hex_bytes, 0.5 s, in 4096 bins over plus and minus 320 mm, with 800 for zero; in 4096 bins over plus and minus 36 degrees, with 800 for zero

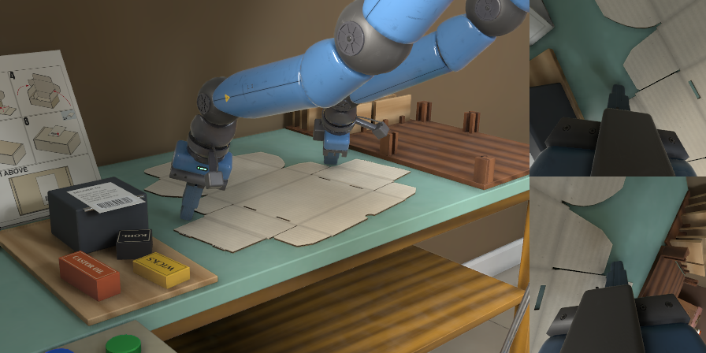R 143 450 1482, -3 78 62, 7 -62 78, 0. L -134 449 1167, -30 92 26, 95 28 10, 0. Base. Camera 466, 0 32 95, 100 0 0

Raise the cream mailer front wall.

7ED7C17BF800800800FFE7BA8287D1800800800FEB800800800
